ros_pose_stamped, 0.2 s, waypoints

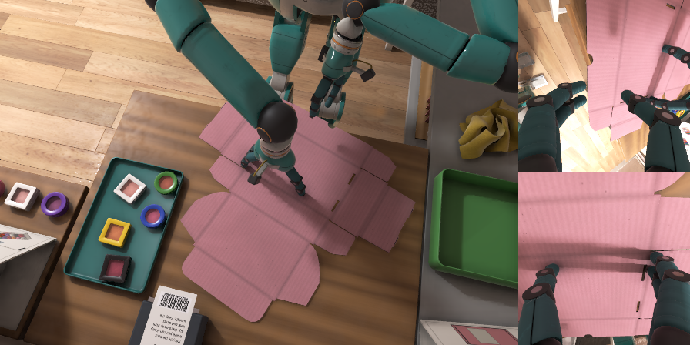R 542 -2 17, 0 0 -100, -30 -95 0, 126, tips 0 -75 146, 12 73 147, -12 73 147. L 360 63 62, 42 -13 -90, 86 -27 44, 50, tips 0 34 146, 12 -33 147, -12 -33 147. Base. Camera 872 61 817, -38 -11 -92, -26 96 -1
right_pose: {position: {x: 0.5420, y: -0.0018, z: 0.0168}, orientation: {x: -0.988, y: 0.154, z: 0.001, w: 0.001}}
right_gripper: {position: 0.1261}
right_thumb: {thumb_x: 0.0000, thumb_y: -0.0750, thumb_z: 0.1455}
right_index: {index_x: 0.0115, index_y: 0.0733, index_z: 0.1467}
right_middle: {middle_x: -0.0115, middle_y: 0.0731, middle_z: 0.1466}
left_pose: {position: {x: 0.3603, y: 0.0625, z: 0.0620}, orientation: {x: 0.787, y: 0.575, z: 0.133, w: 0.180}}
left_gripper: {position: 0.0500}
left_thumb: {thumb_x: 0.0000, thumb_y: 0.0342, thumb_z: 0.1457}
left_index: {index_x: 0.0115, index_y: -0.0329, index_z: 0.1467}
left_middle: {middle_x: -0.0115, middle_y: -0.0329, middle_z: 0.1467}
base: {forward: 0.0000, left: 0.0000, turn_left: 0.000}

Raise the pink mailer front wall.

right_pose: {position: {x: 0.5391, y: -0.0041, z: 0.0087}, orientation: {x: -0.988, y: 0.156, z: 0.004, w: 0.008}}
right_thumb: {thumb_x: 0.0000, thumb_y: -0.0730, thumb_z: 0.1463}
right_index: {index_x: 0.0115, index_y: 0.0714, index_z: 0.1471}
right_middle: {middle_x: -0.0115, middle_y: 0.0721, middle_z: 0.1471}
left_pose: {position: {x: 0.3606, y: 0.0629, z: 0.0621}, orientation: {x: 0.788, y: 0.575, z: 0.132, w: 0.179}}
left_gripper: {position: 0.0499}
left_thumb: {thumb_x: 0.0000, thumb_y: 0.0340, thumb_z: 0.1458}
left_index: {index_x: 0.0115, index_y: -0.0325, index_z: 0.1470}
left_middle: {middle_x: -0.0115, middle_y: -0.0325, middle_z: 0.1470}
base: {forward: 0.0002, left: 0.0000, turn_left: 0.000}
